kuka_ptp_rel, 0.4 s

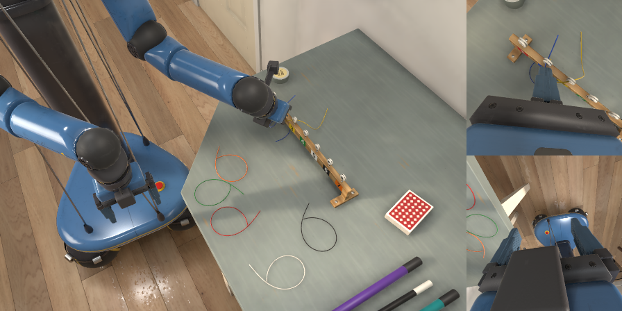R joints -36 31 68 0 -99 36, 515 99 887, 0 0 -100, 0 -100 0, 94. L joints 26 14 84 -34 -100 -89, 411 515 867, -30 46 -84, 84 55 0, 0. Torso joints 725. Camera 1013 194 1676, -55 17 -82, 40 91 -8

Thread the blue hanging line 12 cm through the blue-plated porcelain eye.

R: PTP_REL {A1 0.02, A2 -0.03, A3 0.06, A4 0.01, A5 -0.02, A6 -0.01}
L: PTP_REL {A1 0.41, A2 4.42, A3 -6.48, A4 0.77, A5 -3.76, A6 8.91}
